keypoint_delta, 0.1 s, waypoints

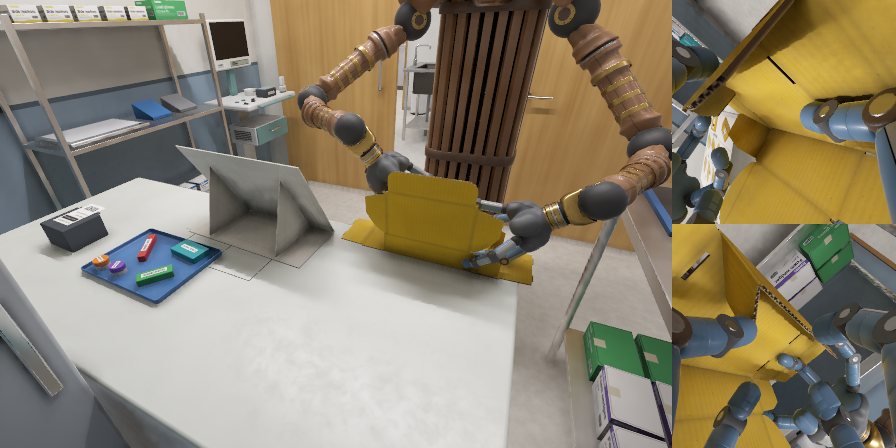R 209 451 827, 65 75 -15, 70 -66 -27, 65, tips 0 -42 179, 43 0 179, 0 43 179, -43 0 179. L 333 505 719, -74 58 34, 53 81 -25, 108, tips 0 31 177, 81 5 181, 0 -97 179, -81 5 178. Base. Camera 549, -2 52 86, 100 4 0

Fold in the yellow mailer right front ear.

R472479519482504470488508475t500500500i500500500m500500500r500500500 L501511498496505504493474504t500515503i494499500m500500500r508499500 B500500500
